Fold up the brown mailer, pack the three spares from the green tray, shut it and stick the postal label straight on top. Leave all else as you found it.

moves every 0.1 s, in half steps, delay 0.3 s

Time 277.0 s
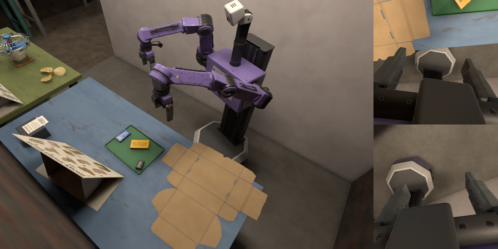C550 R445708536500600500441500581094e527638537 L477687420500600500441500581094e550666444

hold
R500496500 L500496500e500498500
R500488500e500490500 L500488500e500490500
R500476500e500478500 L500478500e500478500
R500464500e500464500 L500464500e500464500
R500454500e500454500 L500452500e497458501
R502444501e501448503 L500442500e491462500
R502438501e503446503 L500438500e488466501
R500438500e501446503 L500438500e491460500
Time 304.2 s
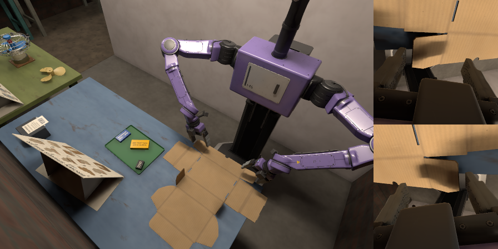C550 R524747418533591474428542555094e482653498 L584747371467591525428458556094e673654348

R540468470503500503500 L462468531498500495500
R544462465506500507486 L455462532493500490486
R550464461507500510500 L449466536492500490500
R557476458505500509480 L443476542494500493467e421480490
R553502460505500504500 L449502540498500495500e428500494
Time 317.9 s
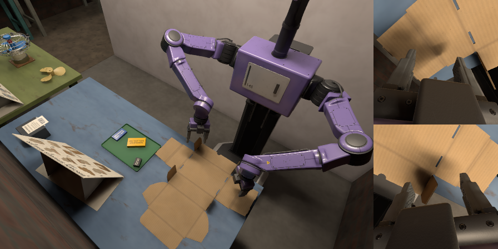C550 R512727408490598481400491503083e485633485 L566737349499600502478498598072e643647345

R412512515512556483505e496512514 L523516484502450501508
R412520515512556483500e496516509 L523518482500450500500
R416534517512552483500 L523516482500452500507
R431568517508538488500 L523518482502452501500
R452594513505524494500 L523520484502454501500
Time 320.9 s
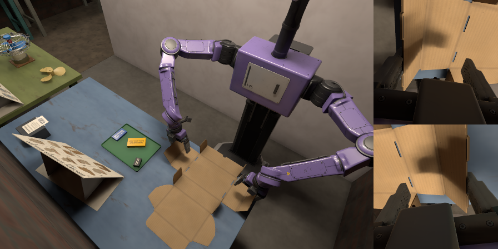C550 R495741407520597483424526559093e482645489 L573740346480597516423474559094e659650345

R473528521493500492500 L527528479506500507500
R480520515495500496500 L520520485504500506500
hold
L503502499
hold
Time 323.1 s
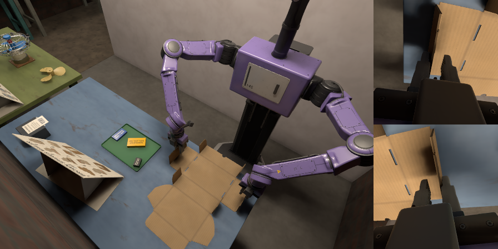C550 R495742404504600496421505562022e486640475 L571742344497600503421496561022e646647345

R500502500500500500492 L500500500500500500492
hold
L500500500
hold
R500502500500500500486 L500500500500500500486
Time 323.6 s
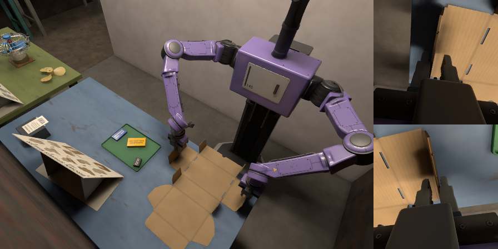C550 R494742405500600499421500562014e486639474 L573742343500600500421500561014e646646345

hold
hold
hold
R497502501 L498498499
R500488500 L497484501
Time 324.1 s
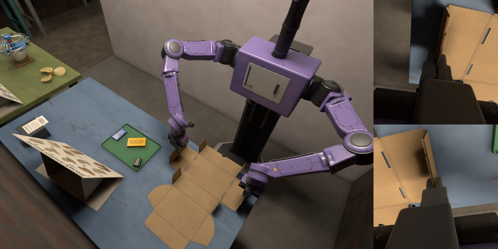C550 R494742405500600499421501561002e486639474 L573742343500600500421500561006e646646345

R501470498 L495466502
R508452493 L490450507
R516444490 L485444513
R525444483e507474499 L477444521
R530446478e510474493 L470448524
R537452473e511480485 L463454527
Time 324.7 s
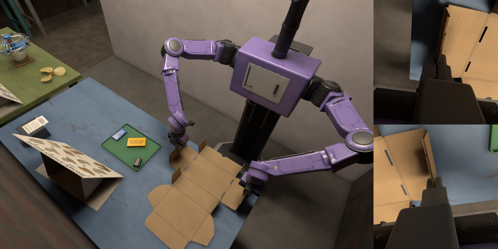C550 R494736404500600499421500561002e487635474 L572736343500600500421500561006e646642346

R540458470e514478480 L460458530
R544466467e514484474 L459468532
R543474469e516488470 L459476532502500501500
R533486475 L469486525
R520492485498500499528 L480492515502500501524
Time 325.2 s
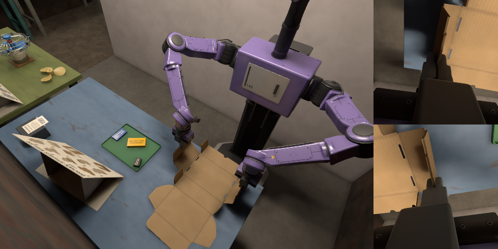C550 R501725399500600500421500561002e489630471 L565725349501600499421501561006e641636347

hold
hold
R500500500 L499500502
R500500500500500500500
hold
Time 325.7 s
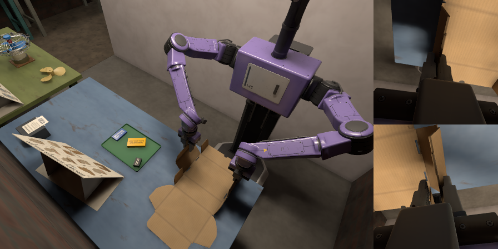C550 R507722394500600500421500561030e491629468 L560723353501600500421501561006e636635348

hold
hold
R510468502499492502500 L499472502500510500500
R521442503496482505505 L497450503500520500497e508486501
R536448503493466510500 L493456506500534500500e506492501
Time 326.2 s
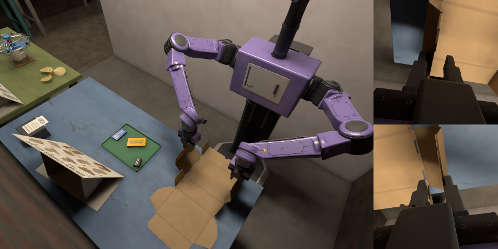C550 R507722395500600499421500562030e491629468 L559723353500600500421500561030e637635348

R548480506492456514503 L492486507500544500500e499510497
R555508505491448516500e502500496 L490512508500550500500e491522496
R556518503490448513503 L489522506500552500500
R557522504490448513500 L488528508500552500500
R557520504489448515503 L490528508500552500500
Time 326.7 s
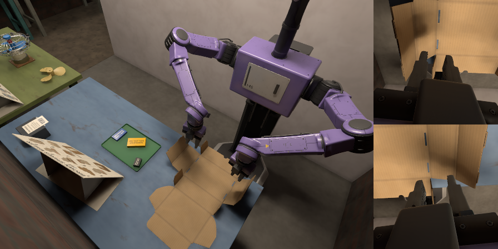C550 R513715395494600494410497543038e492624469 L558716354500600500437500577027e637635348

R558518507491446516500e506504483 L490528508500552500497
R558520507491446516500e504510482 L490526508500552500500
R559526505489448515500 L490528508500552500500
R557532504489448515504 L490528508500550500500e490534498
R559538505489448515500 L490528508500550500500
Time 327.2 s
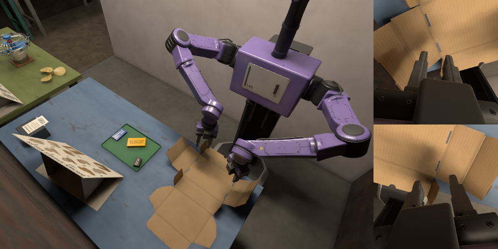C550 R526719396487598483401487503044e493625466 L556723356501600500473500596024e634641348

R559546505489448515500 L490528508499552502500
R561552506489448515500 L490528508499552502500
R561554506490448513503e513542457 L490528508500552500497
R561554506490448513500e512546459 L490528508500552500500
R559556505489448515500e518550455 L490528508500552500500
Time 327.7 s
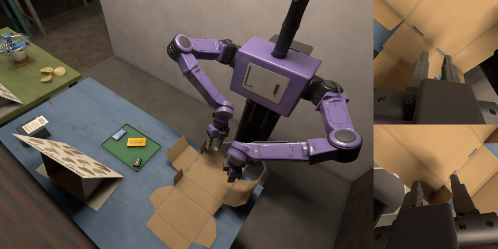C550 R540728397485594469410474465048e496629458 L553729358500600500514500599024e631647348

R561556506489446515500e522550455 L490528508500550500500
R559552505489450515500e523548458 L490526507500548500500
R542536504493466510500e514536474 L493518506500532500500
Re508516486 L497508503499516502500
hold
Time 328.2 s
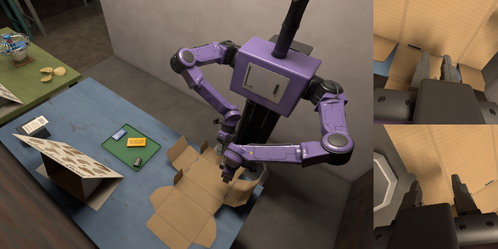C550 R554741398490589456436461434051e500640447 L551735360501600500552500585021e628653348

hold
hold
hold
hold
R497500501
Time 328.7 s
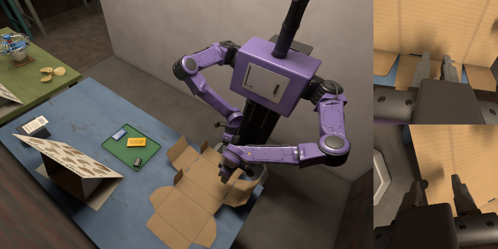C550 R558744398492588453444457429051e501642445 L550737360500600500561500579021e628654348

hold
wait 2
R502516495 L503528497
R504532491 L508558493e497536503
R508546488 L511582490e496550505
R508546488 L509578489e498548505
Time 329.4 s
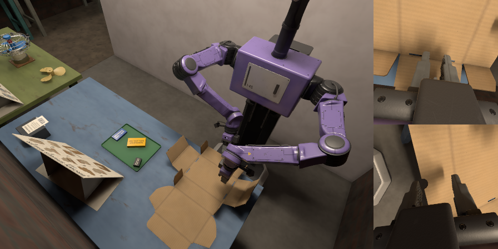C550 R557744398492588453444457429051e501642445 L550737360500600500561500579021e628654348

R501542487 L505560494
R495532487 L503538499
R489518486 L500520500500500500500
R488506483 L500514500
R492494490501498498500 L500514500
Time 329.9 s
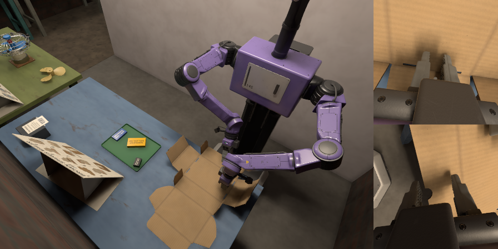C550 R558754395492588453444457429051e504650442 L552753358500600500561500579021e628663350

R494486493504498495500 L500516500
R495474496506498492500
R493464492507498490497
R492458490507498485500
R488458483504496482492
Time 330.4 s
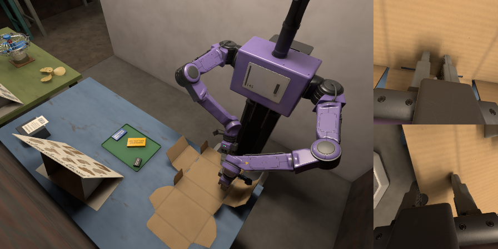C550 R557754393494589454444459428051e503647443 L552754359500600500561500579021e627663350

R487460481503496479500
R484464477501496478493
R483468475501496478500
R480472471501496478493e485476528
R476476470502498481500e497470516
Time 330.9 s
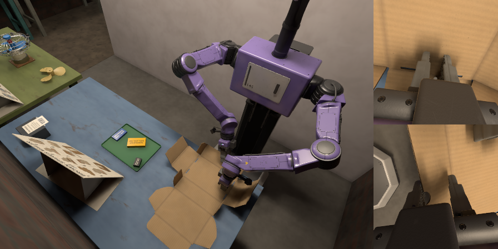C550 R555745392507591458442470424035e499638449 L552754358500600500561500579021e627663350

R475480469505498485492e509464504
R473486468509500491500e523460488
R474492466510500492500e522472486
R481502474510502492500e512494488
R490512484510502492496e498516495
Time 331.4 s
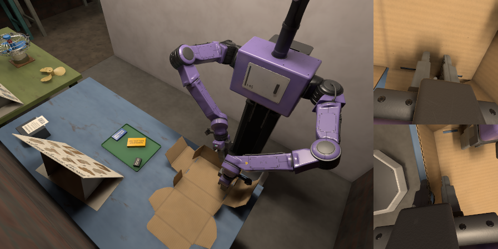C550 R551740387521590461440480422021e499631452 L552754358500600500561500579021e627664350

R498518499517500488500e482538505
R504516506520500485500e475548513
R506510507517500488500e480538511
hold
hold
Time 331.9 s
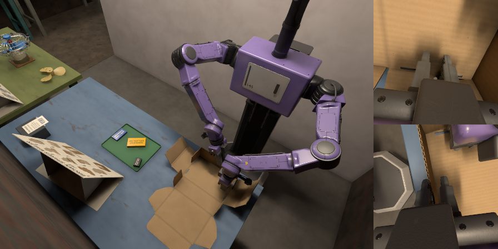C550 R549741384528591470439493421017e498635452 L552754358500600500561500579021e627664350

R499502497500500500497
hold
R497502497500500500485
hold
R500504500
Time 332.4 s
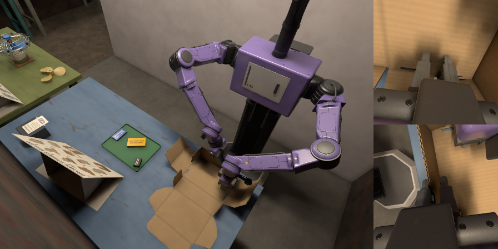C550 R550741385532591475439499421014e497637452 L552754358500600500561500579021e627663350

R500506500
R500510500
R500514500
R500516500
hold
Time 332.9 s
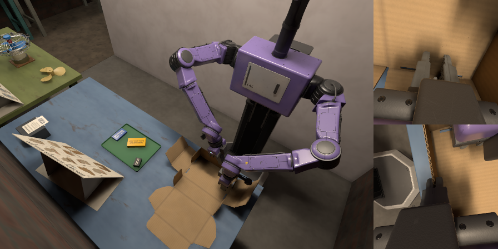C550 R550741384531591474439498421002e497637452 L552754359500600500561500579021e627663350

hold
L485486480501500498525
L466460458501498498540
L440452433500498500528e464490512
L427464419500500500533e447506524
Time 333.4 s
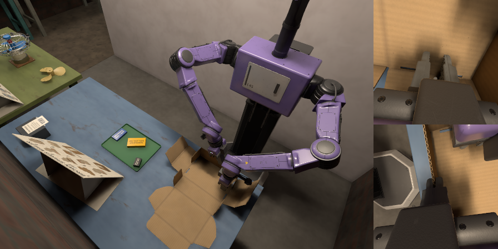C550 R550741384531591474439498421002e497637452 L551754358500600500561500579042e627663350

R500514500 L422484410e425522539
L427490410e419522549
L458496433
L496498456
L532500464
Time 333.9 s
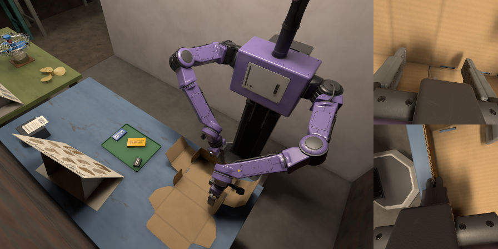C550 R550741384532591474439498421002e497637452 L536746341501600500561499579094e613665357

L549500461499500502490
L542502475
L528502495
L515498511
L511494514
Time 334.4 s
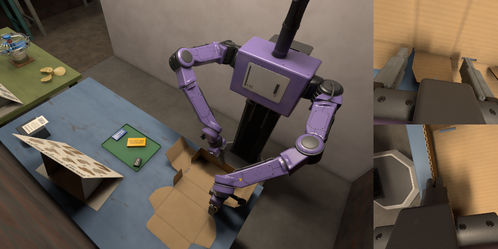C550 R550741384532591474439498421002e497637452 L541746332500600500561500579084e617664354

L515486520e525492487
L518478528
L521474531
L523474532
L524480535
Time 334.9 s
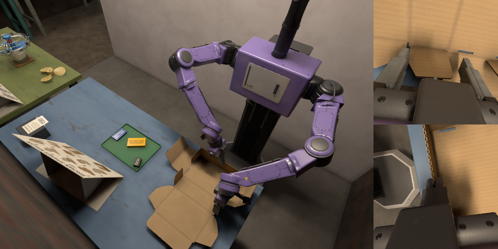C550 R550741385532591475440499420002e496638453 L544743335499600499561501579085e623661351

L526484536503500497497
L527492537
L526496538504500495496
L529502537e525500494
L526506538506500496496e522502495
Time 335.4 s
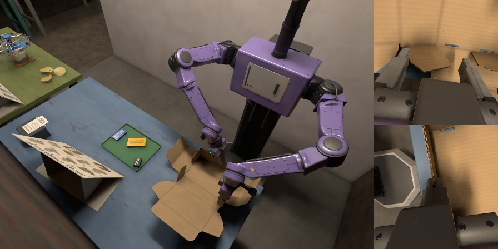C550 R550741385533591475441499419002e496638453 L549736341499600498561503579083e629656348

L527512537
L528518535506500496496
L526524534
L524528530504500495496
L517526521
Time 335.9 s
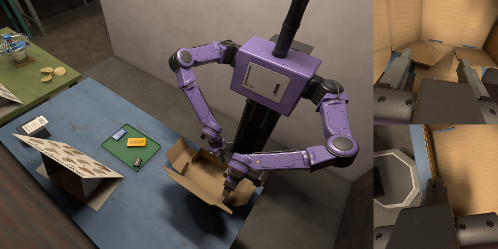C550 R550741385532591475441499419002e496638453 L555735349498600498561503579074e635654347

L508520510
hold
L503516503
hold
hold
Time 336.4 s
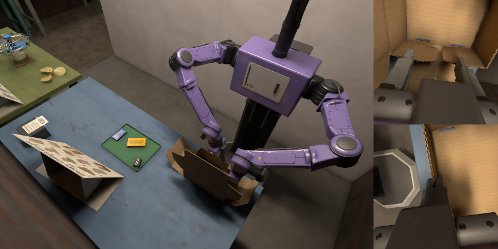C550 R550741385532591475441499419002e497638452 L558736353499600498561502579069e637654346

hold
hold
R496514494503506499523
hold
hold
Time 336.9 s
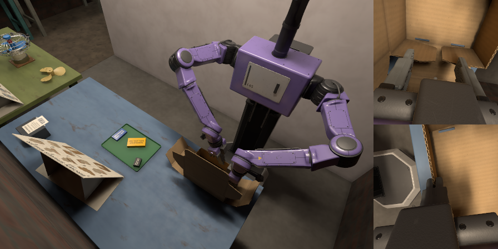C550 R550741385532591475441499419002e496638452 L558736353499600498561502579070e637654346

hold
R498480499
R498438499
R491400500498504499500
R480388506499510497500e481438562
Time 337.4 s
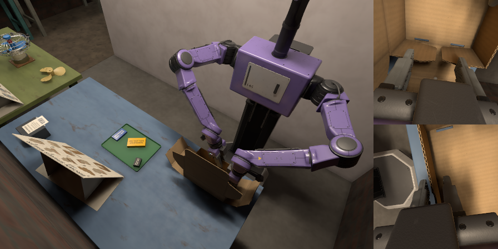C550 R550742385532591475439500421025e497638452 L558736354500600498561502579070e637653346

R455406517499522493508e473452580
R426438528499538488500e466470594
R403468535496548485505e464482604
R392484539494554484500e466490608
R390488540496556485506e474496607
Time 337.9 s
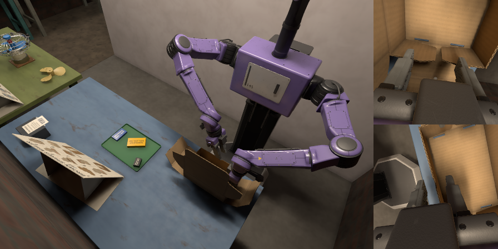C550 R543721387531590469429501429033e493626466 L558736354500600499561501579070e637654346

R390490540496556485500
R390492538496556485505
R391494536496554485500
R395502533496554485500
R399514529496554485500e499510561
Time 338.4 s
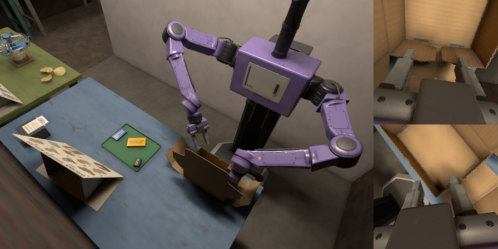C550 R518718397525584452406508466049e487625491 L558736354500600499561501579070e637654346

R404526522496556485503e501504536
R407534517496556485500e503494512
R409538516496556485500e508476488
R412540515496556485500
R411538517496556485500
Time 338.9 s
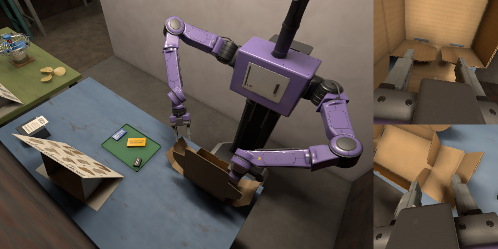C550 R496721404512580441402520507052e487627504 L558736354500600499561501579070e637654346

R408538518495556487500
R416552515496550489503
R439578508497538492500 L501516498503500499500
R466586502498524495500
R485560500
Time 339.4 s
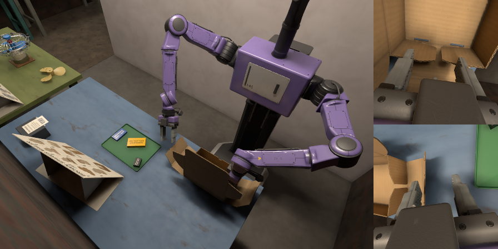C550 R477730409494577436417532546055e491617488 L558736354500600499561501579070e637654346

R495526498
hold
hold
hold
hold
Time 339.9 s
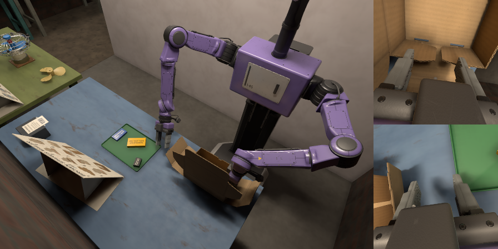C550 R472741409489576436423535554055e490623478 L558736354499600499561501579070e637654346

hold
hold
hold
R500502496
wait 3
R525486478500500500503
R550470461500500500505
R570456448
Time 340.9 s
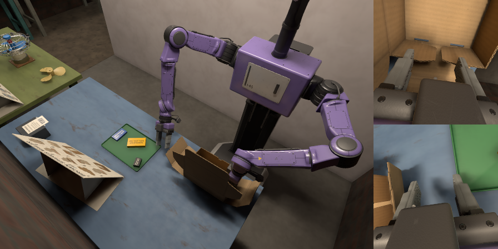C550 R472741409489576436423535554055e490623477 L558736354499600499561501579070e637654346

R572456447502500501505 L503516499
R576458444
R582464441501500498505
R583472439
R585482440
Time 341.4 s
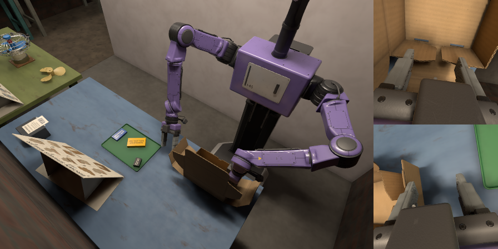C550 R484733400489576436423534554065e502613464 L558736354499600499561501579070e637654346

R578498443503498503500
R569514450506498507492
R557530458509498513500
R544536467512500517500e598522428
R527528479509500513500e551518460
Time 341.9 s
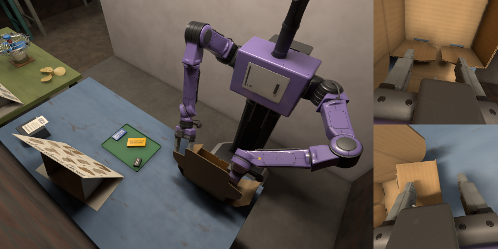C550 R503728387488577437423533555070e520608448 L558736354500600499561501579070e637654346

R511514490506500507500e491510496
Re447506520
Re437506528
Re435510532
Re437514533
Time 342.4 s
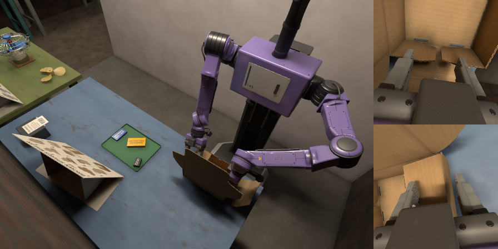C550 R511733382482579442421523557062e527611441 L558736354499600499561501579070e637654346

R500510496503500503488e457518518
R505526494508500510500e506520481
R506542492513500519483e557522447
R502548496518500523500e583524434
R493546501518500523488e574528444
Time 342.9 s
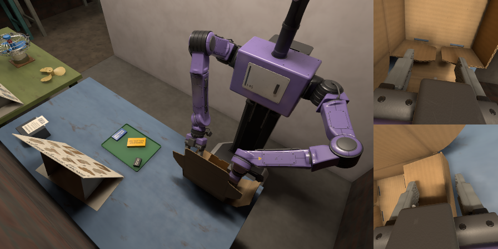C550 R510734382481580442421522557050e517614445 L558736354500600499561501579070e637654346

R489542506513500519500e542530462
R489540504508500512490e513532477
R489536504504500506489e492530488
R492540503
R493534501
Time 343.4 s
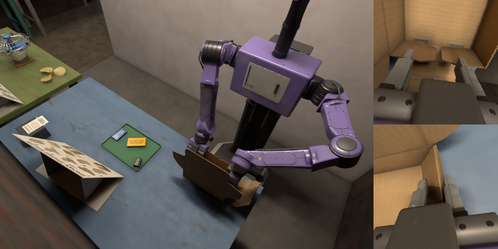C550 R510743382468581452419502558023e529619435 L558736354499600499561501579070e637654346

R494526499
hold
hold
R495514498500500500497
R495512498500500500496
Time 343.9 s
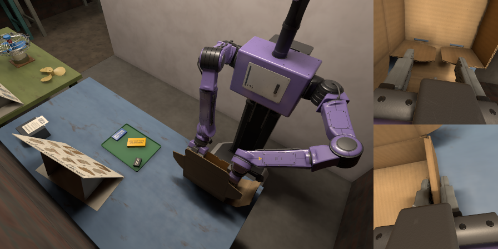C550 R509748383467581452418500558018e527623433 L558736354499600499561501579070e637654346

R495512498499500502509
R495512496499500502492
R495512496499500502492
R497512497497498501493
R497516497497498501493
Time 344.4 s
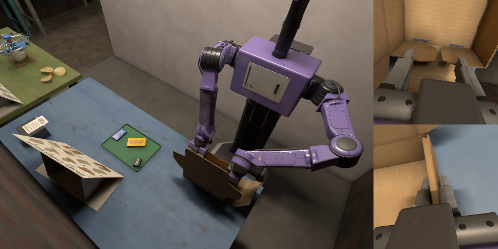C550 R509748383467582453419500558017e528623433 L558736354499600499561501579070e637654346

R498518495497498501494
R498522495
R498524495
R498526495
R498528495
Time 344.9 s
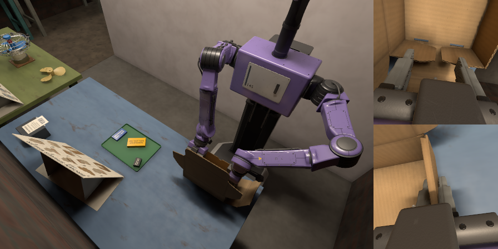C550 R509748383467582454419500558012e528623433 L558736354499600499561501579070e637654346

hold
R498530495
hold
hold
hold
